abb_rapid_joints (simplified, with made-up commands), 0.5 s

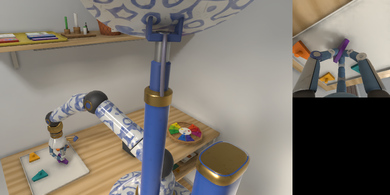R joints -16 58 7 71 -7 53 -99, 603 199 44, -1 -1 -100, -56 83 0, 6, tips 0 -16 146, 6 6 145, -7 5 144. Torso joints 515. Base. Camera -322 413 856, 67 -59 -44, -64 -77 5
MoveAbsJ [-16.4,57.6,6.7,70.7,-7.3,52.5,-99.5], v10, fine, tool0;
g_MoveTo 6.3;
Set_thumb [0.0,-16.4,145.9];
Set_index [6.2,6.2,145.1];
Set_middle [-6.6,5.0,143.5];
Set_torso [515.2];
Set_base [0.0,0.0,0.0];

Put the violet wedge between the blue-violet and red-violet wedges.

MoveAbsJ [-13.9,56.6,8.9,70.3,-5.5,54.8,-101.9], v30, fine, tool0;
g_MoveTo 0.0;
Set_thumb [0.0,-4.2,140.1];
Set_index [-2.8,-6.8,137.1];
Set_middle [-1.6,-1.9,139.5];
Set_base [0.0,0.1,0.0];
